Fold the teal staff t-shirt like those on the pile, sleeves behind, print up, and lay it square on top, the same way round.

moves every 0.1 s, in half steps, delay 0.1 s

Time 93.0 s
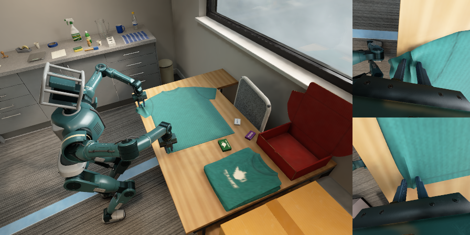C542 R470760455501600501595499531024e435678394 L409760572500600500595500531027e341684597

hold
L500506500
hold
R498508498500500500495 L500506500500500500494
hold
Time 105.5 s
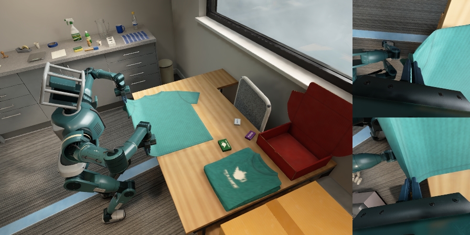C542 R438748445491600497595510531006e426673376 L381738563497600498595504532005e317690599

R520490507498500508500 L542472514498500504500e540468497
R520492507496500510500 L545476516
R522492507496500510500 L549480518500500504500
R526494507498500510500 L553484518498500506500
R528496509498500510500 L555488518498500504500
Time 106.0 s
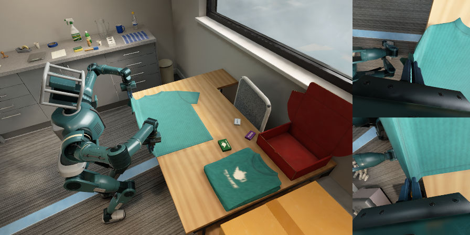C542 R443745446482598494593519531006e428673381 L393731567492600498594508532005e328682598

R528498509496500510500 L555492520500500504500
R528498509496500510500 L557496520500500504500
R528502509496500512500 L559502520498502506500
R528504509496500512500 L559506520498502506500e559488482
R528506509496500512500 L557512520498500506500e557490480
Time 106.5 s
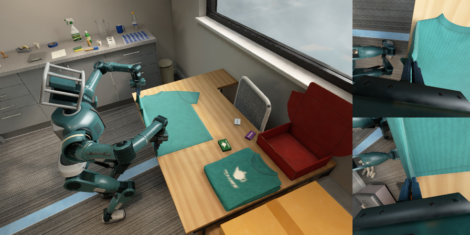C542 R451745449472596491591530530006e432675389 L409729573487599496594514531005e344677595

R526506509496500512500 L555516520498500506500e559496478
R524508507496500512500 L553520520500500506500
R524510507496500512500 L549522518500500504500
R524512507496500510500 L545526516498500504500
R520514507496500510500 L542530514498500506500
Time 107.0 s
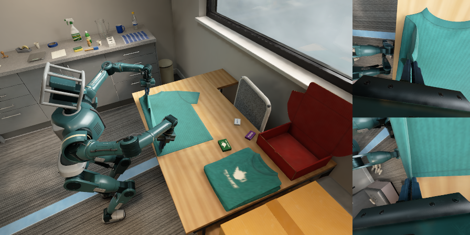C542 R459746451461591487587541528006e436679400 L424734578481598494593520531005e360677589

R518514505496500512500 L538532513498500506500
R516514505498500512500 L534532511500500506500
R514514505498500510500 L528532511500500506500
R512514502496500510500 L524534509498500504500
R510514502496500510500 L520534507498500504500
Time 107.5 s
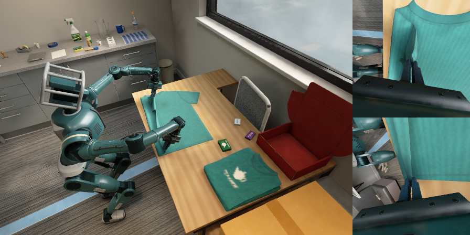C542 R464750453451586485582551527006e439686410 L435743582475596492592526530005e374683582

R506514504496500510500 L518532505500500506500
R506514502496500510500 L514530505500500506500
R504514500498500508500 L510530504498500504500
R502512500498500508500 L506530502498500504500
R502510500498500508500 L504526500500500504500
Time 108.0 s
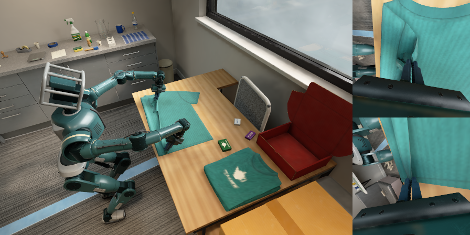C542 R466754454443580482576559525006e440693418 L439751583470595490590531530005e382690575

R502510502498500506500 L504524502500500504500
R500508500498500506500 L502520500
R500506500 L500512500
R500502500
hold
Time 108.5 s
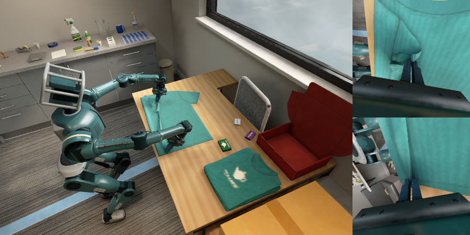C542 R466756454439577481573564524006e439697423 L440757583468594489589534530005e385694572

hold
R502498500500500500508 L502500500500500502511
R504496502500500500522 L504498502500500502527
R506496502 L506498502
R506496502 L506498502
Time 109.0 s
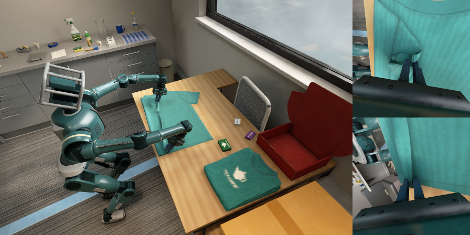C542 R466756454439577481573564524017e439697424 L440757583467594489589534530015e386695571

R506498502 L506498500
R506498502 L506498502
hold
hold
hold
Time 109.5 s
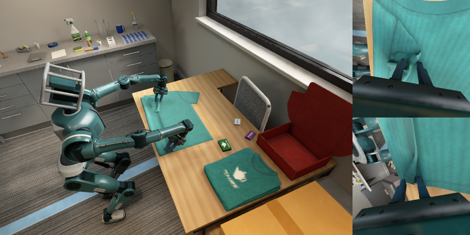C542 R468755455439577480573564524028e439698427 L442757584467594489589534530032e388696568

hold
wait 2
R504502500502500492500 L500494500500500498500
R508502500505500486500 L502490500500500496500
R508502502507500482500 L502488500500500494500
R512502504507500480500 L502488500502500494503
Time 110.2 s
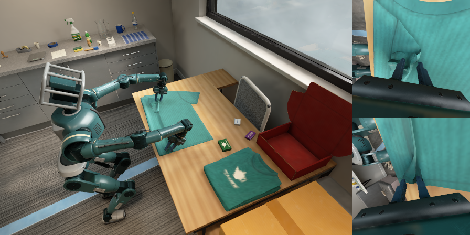C542 R469755455444581482577559525028e439696423 L442755584469595490590533530032e387695570

R514502505507500476500 L504486500502500494500
R516502507507500476500e497468468 L504486502502500494500
R520502507507500476500e497470476 L504486502502500494500
R524502507509500476500 L506486502502500494500
R528502509509500476500 L506484502502500492500
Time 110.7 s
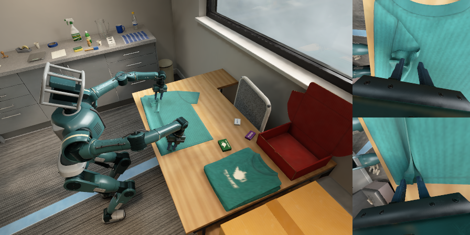C542 R473756456464592488588538529028e439688415 L443751584475596491591527530035e384691573

R532500511507500476500 L508484500502500490503
R530498511507498478500 L510486502504500488500
R528496509507500480504 L514486507505500486500
R522492509507500482500 L518488507504500488500
R514486509505500484506 L522488509504500488504
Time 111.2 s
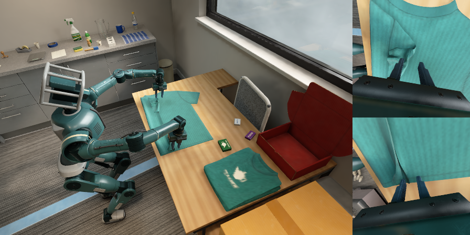C542 R481756459483598494594518530032e439684411 L446747585485599495594516531038e380687577

R510480506505500486500 L524488507504500488500
R510474506504500488500 L522488509502500488500
R508472506504500490500 L524490509502500488500
R506470506502500490504 L522492509504500490500
R504470506502500490500 L520494507504500492500
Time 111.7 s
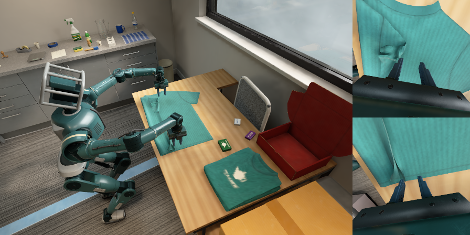C542 R484749461495600498595505531038e437680407 L452744588496600498595504532042e380686576

R502472504502500492500 L518496507502500492503
R500484502502500496500 L512498504
hold
hold
hold
hold
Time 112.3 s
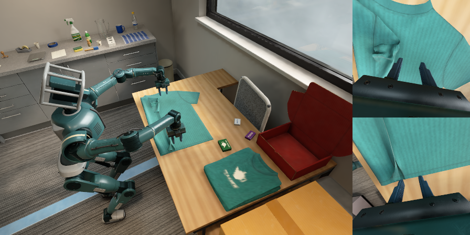C542 R484745461500600500595500531038e436676405 L455743589500600500595500532045e381686575

hold
B503500500
B512501500
B526502500
B540502500
B550502499
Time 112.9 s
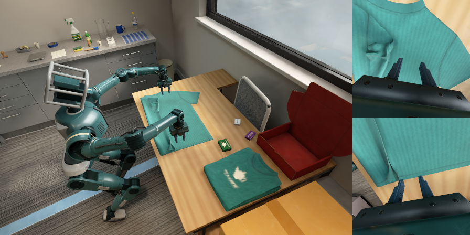C542 R491744464500600500595500531038e441676407 L462743592501600500595500532045e386686577

B556502499
B559503499
B559503500
B556503500
B548502500
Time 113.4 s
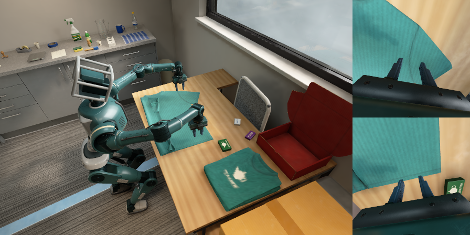C542 R521745475500600500595500531038e470676418 L492743603500600500595500531045e415686588

B538501499
B526501500
B512501500
hold
hold
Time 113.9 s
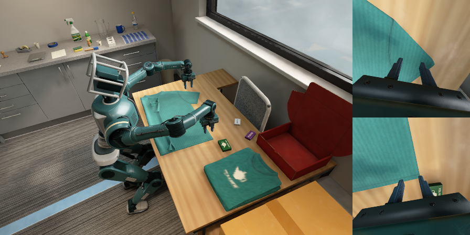C542 R535745481500600500595500531038e487676424 L507744608500600500595500531045e433686595

hold
hold
hold
hold
R502506498 L504508502
R506512494500500500497 L508516502
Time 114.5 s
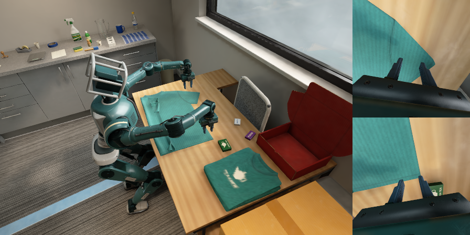C542 R534745481500600500595500531038e487676424 L507743608500600500595500531045e433686595

R508518492 L510520502
R508520492 L508522504
R506522492 L508524502
R506524494 L508526502
R504524496 L506528502
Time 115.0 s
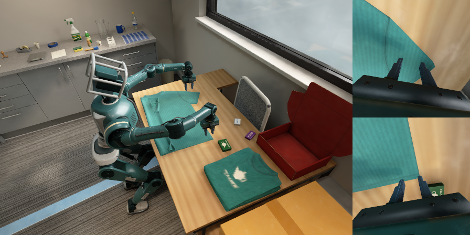C542 R536749479500600500595500531035e488679424 L509749609500600500595500531045e436690592

R502524498 L504528502
R500524498 L502526500
R500522500 L500524500
R500518500 L500520502
R500516500 L500518502
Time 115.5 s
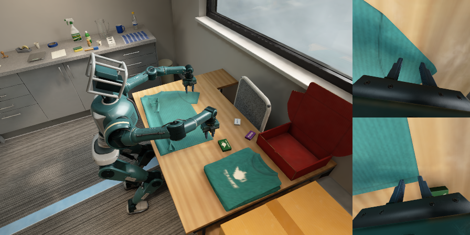C542 R537756478500600500595500531035e488682424 L510756609500600500595500531045e437694591

L500512500
hold
hold
R500500500 L500498500
hold
hold
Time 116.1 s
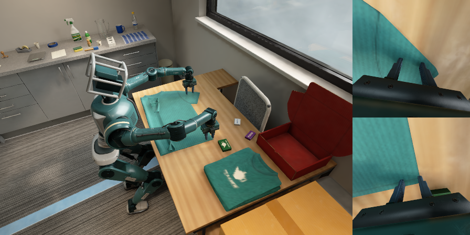C542 R537758478500600500595500531035e489683424 L510759609500600500595500531045e437695590

R500502500 L500502500
R500504500 L500504500
R500506500 L500506500
R500506500 L500506500
R500506500 L500508500
R500508500500500500497 L500508500500500500497
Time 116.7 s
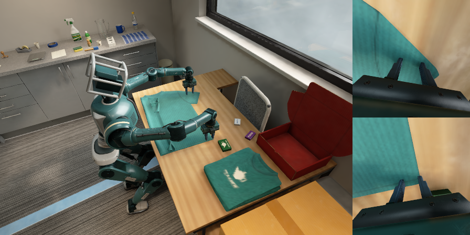C542 R537759478500600500595500531035e489684424 L510760609500600500595500531045e437696590

R500508500 L500508500
R500508500
R500510500 L500510500
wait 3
R500508500500500500494 L500508500500500502491
hold
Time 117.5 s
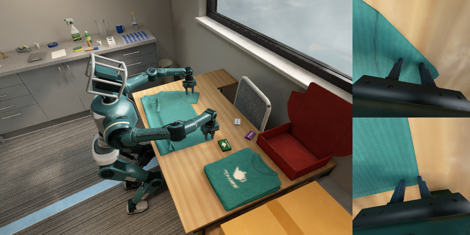C542 R537760478500600500595500531032e489684425 L510760609501600500595499531043e438696590

R502508500
hold
R502508500500498500494 L500510500500500500493
hold
R500508500500500500500
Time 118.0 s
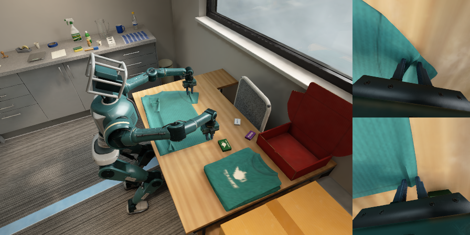C542 R537760478500600500595500531021e489684425 L510760609500600500595500531028e438696590

L500508500
R500510500500500500494 L500508500500500502492
hold
R502508500
L500510500
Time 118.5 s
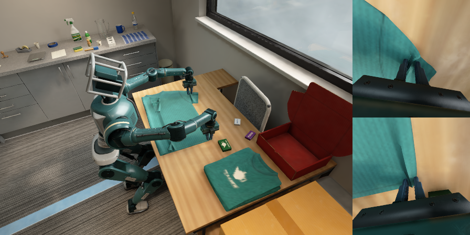C542 R537760478500600500595500531016e489684425 L510760609500600500595500531020e438696590

R500508500500500500495 L500510500500500500493
hold
hold
R502510500
R502510500500500500496 L500508502500500502494
R500508500
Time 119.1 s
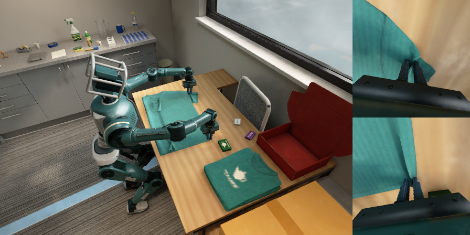C542 R537760478500600500595500531011e489684425 L510760609500600500595500531014e438696590

L500510500
hold
L500510500500500500495
hold
L500508500
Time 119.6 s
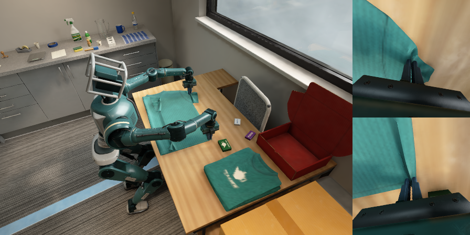C542 R537760478500600500595500531007e489684425 L510760609500600500595500531004e438696590

hold
R500510500
hold
R500508500 L500510500
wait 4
R500510500
hold
hold
R500508500
hold
hold
hold
L500508500
R500510500
hold
L502510500
R500508500
hold
L500510500
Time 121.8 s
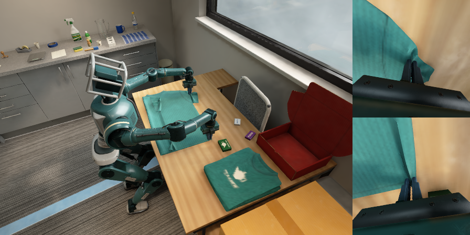C542 R537760478500600500595500531007e489684425 L510760609500600500595500531004e438696590

hold
R500510500
hold
L500508500
R500508500
L500510500
hold
hold
hold
R500510500
hold
hold
hold
R500508500
hold
hold
hold
hold
R500510500
hold
hold
R500508500
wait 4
R500510500
L500508500
hold
hold
R500504500500500498500 L500500500502500500500
R500500500 L500490500
